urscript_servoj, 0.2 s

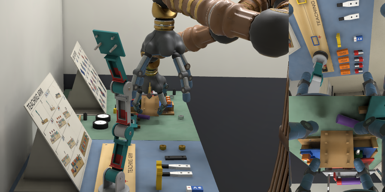R joints -70 85 116 122 -89 -51 -1, 518 -261 61, -1 -44 -90, 69 -65 31, 105, tips 0 -60 178, 56 0 178, 3 65 178, -64 -3 178. L joints 75 88 -81 135 95 -98 99, 480 333 287, 0 0 -100, -78 -63 0, 195, tips 0 110 179, 110 0 179, 0 -110 179, -110 0 179. Torso joints 391. Base. Camera 506 1751 652, 2 -96 -27, -100 -2 2
servoj([-1.2140, 1.4795, 2.0182, 2.1277, -1.5613, -0.8888, -0.0248]) # right
rq_move(118) # right
set_thumb([0.000, -0.060, 0.178]) # right
set_index([0.056, 0.000, 0.178]) # right
set_middle([0.003, 0.065, 0.178]) # right
set_ring([-0.064, -0.003, 0.178]) # right
servoj([1.3113, 1.5418, -1.4076, 2.3530, 1.6626, -1.7039, 1.7227]) # left
rq_move(0) # left
set_thumb([0.000, 0.110, 0.179]) # left
set_index([0.110, 0.000, 0.179]) # left
set_middle([0.000, -0.110, 0.179]) # left
set_ring([-0.110, 0.000, 0.179]) # left
set_torso([0.391])
set_base([0.000, 0.000, 0.0000])

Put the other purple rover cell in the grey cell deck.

servoj([-1.2123, 1.4808, 2.0189, 2.1286, -1.5576, -0.8901, -0.0291]) # right
rq_move(137) # right
set_thumb([0.000, -0.061, 0.178]) # right
set_index([0.057, 0.000, 0.178]) # right
set_middle([0.000, 0.057, 0.178]) # right
set_ring([-0.057, 0.000, 0.178]) # right
set_base([0.000, 0.000, -0.0002])
